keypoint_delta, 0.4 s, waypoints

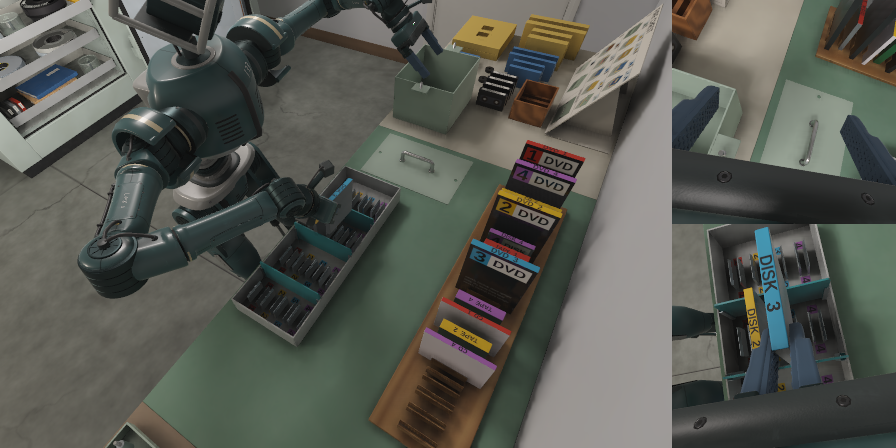R -64 716 594, 33 79 51, 84 0 -54, 12. L 217 599 997, 63 71 -30, -43 0 -90, 110. Base. Camera 892, -6 79 61, 100 7 0

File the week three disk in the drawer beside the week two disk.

R501513501509499496489499509 L500500500
